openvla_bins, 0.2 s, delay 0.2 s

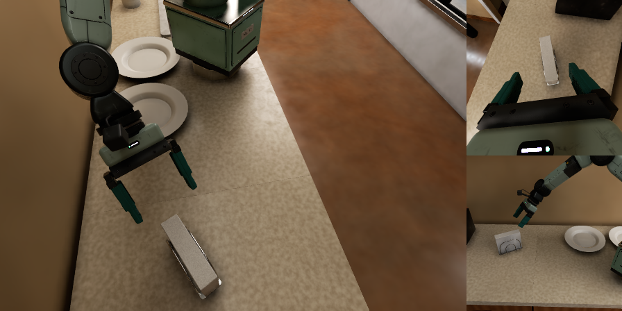R -121 74 434, 40 86 31, -80 49 -34, 94. Camera 615, 1 -56 -83

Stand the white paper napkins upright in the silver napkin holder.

done
